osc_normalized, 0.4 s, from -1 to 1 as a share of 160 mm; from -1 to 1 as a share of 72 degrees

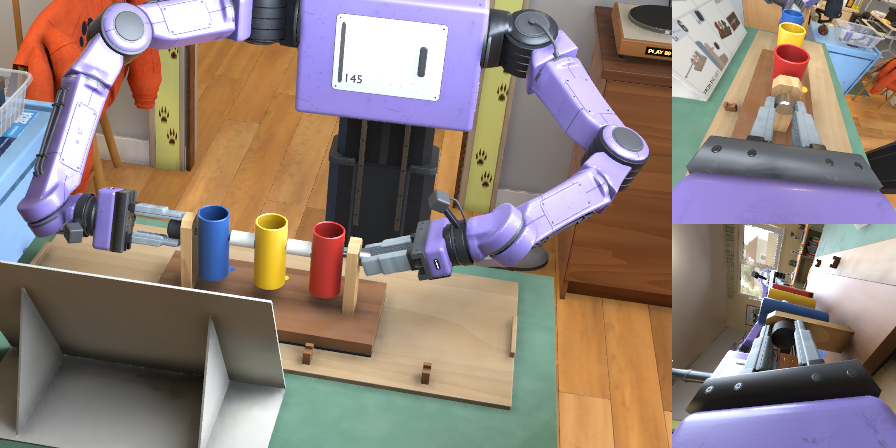R 556 -286 133, 5 100 0, 40 -1 -92, 31. L 569 29 132, -5 -92 -38, -100 5 0, 27. Base. Camera 1998 94 1066, -85 -7 -52, -13 99 7

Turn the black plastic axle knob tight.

[-0.004, 0.004, 0.005, 0.005, 0.041, -0.005, 0.51, 0.000, 0.000, 0.000, 0.000, 0.000, 0.000, 0.64, 0.000, 0.000, 0.000]
